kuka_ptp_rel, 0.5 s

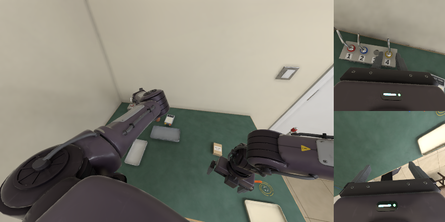R joints 123 18 -129 123 -51 13 -172, 368 -72 190, 0 0 -100, 0 -100 0, 110. L joints 83 3 118 62 24 -19 59, 644 598 106, 59 38 -71, 54 -84 1, 36. Torso joints 794. Base. Head 33 43. Camera 127 47 711, 61 40 -69, 55 -84 0

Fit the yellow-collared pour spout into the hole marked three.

L: PTP_REL {A1 -4.12, A2 5.24, A3 1.11, A4 -11.50, A5 -1.88, A6 4.35, A7 2.45}
